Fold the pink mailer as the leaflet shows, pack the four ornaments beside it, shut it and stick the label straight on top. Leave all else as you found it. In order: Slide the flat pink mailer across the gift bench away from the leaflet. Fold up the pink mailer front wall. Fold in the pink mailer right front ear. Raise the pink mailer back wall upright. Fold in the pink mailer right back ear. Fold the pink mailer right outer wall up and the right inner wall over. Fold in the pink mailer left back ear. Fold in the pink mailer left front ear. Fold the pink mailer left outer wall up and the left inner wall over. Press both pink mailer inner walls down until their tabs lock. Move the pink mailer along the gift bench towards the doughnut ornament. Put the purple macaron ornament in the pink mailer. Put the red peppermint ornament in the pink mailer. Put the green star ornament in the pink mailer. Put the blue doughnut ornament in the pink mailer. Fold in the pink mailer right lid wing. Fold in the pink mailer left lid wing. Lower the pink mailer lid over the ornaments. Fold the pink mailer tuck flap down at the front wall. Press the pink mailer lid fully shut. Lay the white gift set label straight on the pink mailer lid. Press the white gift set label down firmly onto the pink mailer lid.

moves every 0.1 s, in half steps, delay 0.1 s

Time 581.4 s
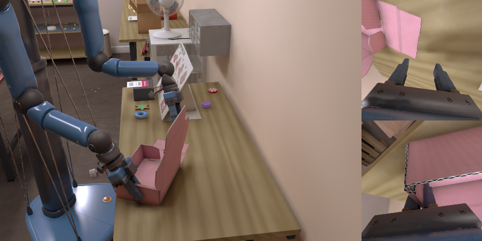C529 R462697462552584484530500596013e363631509 L491685566522586453527541587060e401632613

L501500497
hold
L502500499
R499508498507500501500 L501508497
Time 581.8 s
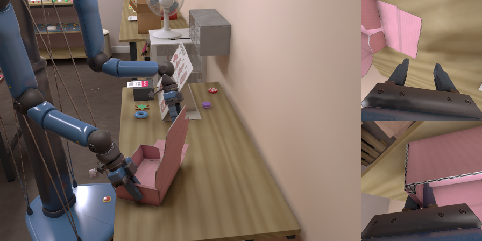C529 R462697462552584484530500595013e363631509 L491685566522586453527541587060e401632613

R497508495520500498500 L502518495500502500500
R494506494529500495500 L502526492
R494506494533502493500 L502528492500502500500
R494504494525502495500 L499526487
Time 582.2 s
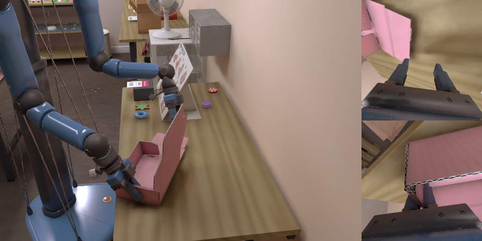C529 R461697461555583494529487595013e364631508 L492688565522586453527541587060e402632612

R496504497512502500500 L494520476
L490512469
L489506467
R498504501497500504500 L491502466
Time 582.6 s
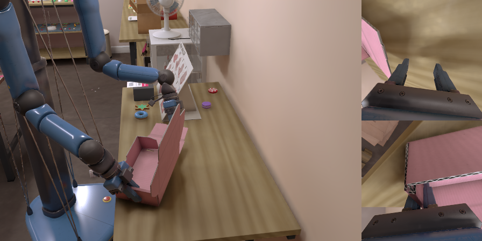C529 R461697460558582503529476593013e365630506 L491693561521586453528541587060e403632612

R499506503490500506500 L491500471
R500506504484500509500 L492500473
R500506504483500510500 L492500473
R498508505483500510500 L492500473
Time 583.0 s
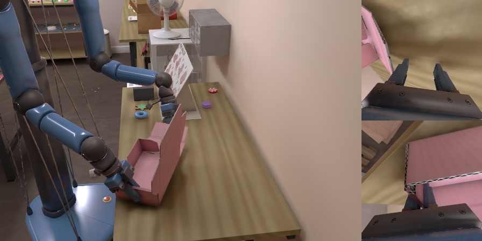C529 R461697460556583496530485594013e364631507 L488693554521586453528541587060e403632611

R499508507483500510500 L492500473
R500508504486500508500 L489492463495500503500
R499508503 L483478445484500504500
L479466434479500503500
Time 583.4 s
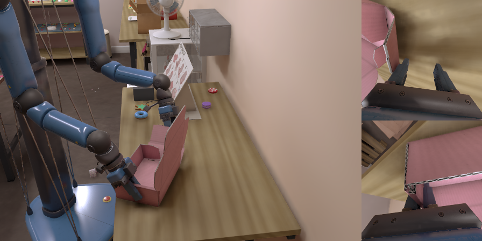C529 R461697461552584484530500595013e363631510 L486693547521585452527542586060e403632611

L479462434480498502500
L478464432486496499500
L478470428491496496500
L478484428494496494500
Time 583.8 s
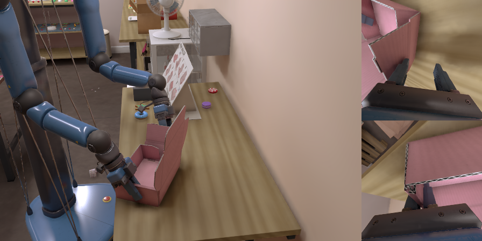C529 R461697461552584484530500595013e363631510 L482686534520578441525553581060e402632610

L478502428498494492500
L481518433507494487500
L484524442519496485500
L488528458529498482500
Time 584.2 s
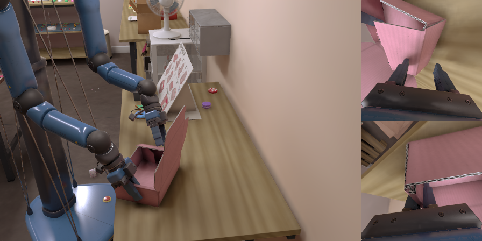C529 R461697461552584484530500595013e363631509 L477684517529576442525552582060e404631607

L494528481533498482500
L498532497535498485500
L501544502538498486500
L507558508541500487500
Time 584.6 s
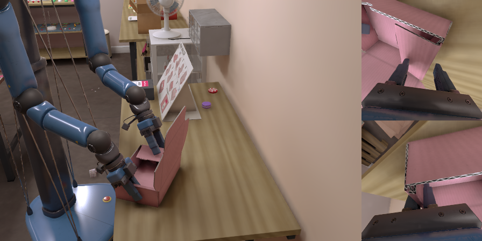C529 R461697461552584483530500595013e363631509 L476687512540581458529532590059e406630601

L515574519543500487500
R504506495501500502500 L506506494499500503500
hold
hold
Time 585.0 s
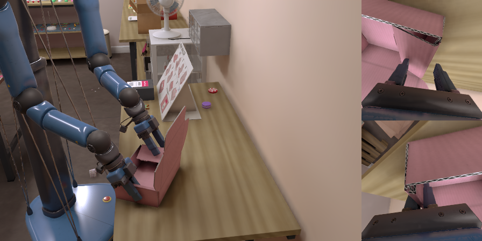C529 R461697461552584484530500595013e364631509 L475686513547582468531519593060e406630599

R500506500
hold
hold
hold
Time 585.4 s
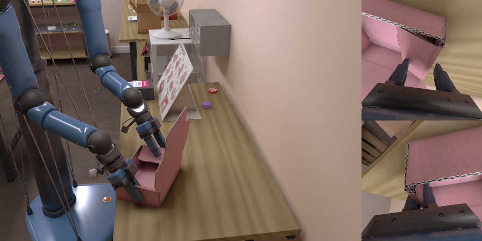C529 R462697460552584483531500595013e364631509 L476687512546583468531519593060e407630598

hold
hold
L499506498
L497512495
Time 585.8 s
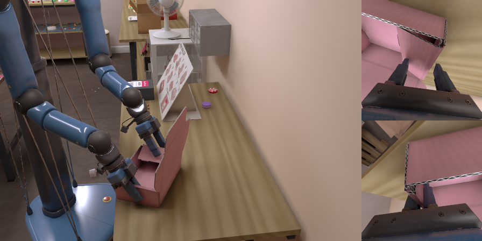C529 R461697460552584483531500595013e363631509 L476687512546583468531519593060e407630598

L496514493501500502500
L496514493504498503500
L497514495504498503500
L497514495
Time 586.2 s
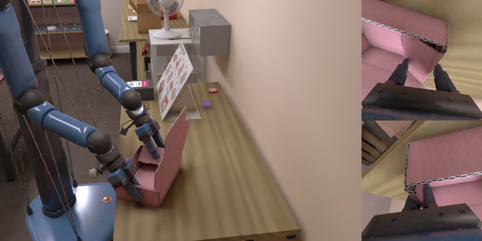C529 R461697460552584483531500595013e364631509 L475689511546583469530519593060e407630597

L498510497501500502500
hold
hold
hold
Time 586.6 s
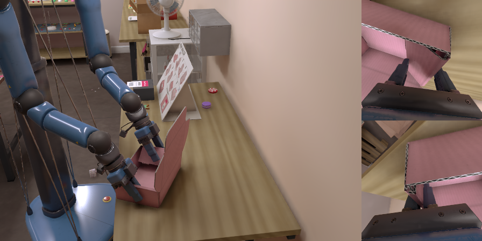C529 R461697460552584483531500595013e364631509 L475691510545584470529518594060e408629596

hold
hold
L501502502
L502502503
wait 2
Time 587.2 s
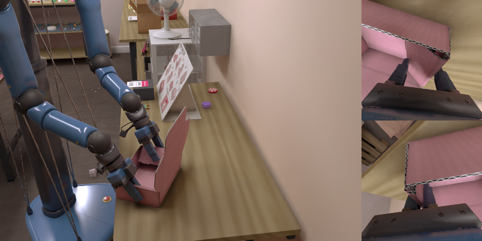C529 R461697460552584483531500595013e363631509 L475691510545584470529518594060e408629596

hold
L500504500503500498500
L503508501507500496500
L503510501510500497500
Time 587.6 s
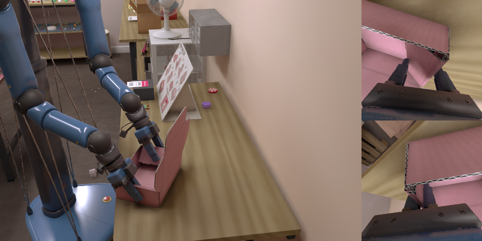C529 R462697460552584483531500595013e364631509 L475691511546584471529517594060e408629596

L502510499510500497500
L502512499509500495500
L502510499507500496500
R500506500501500502500
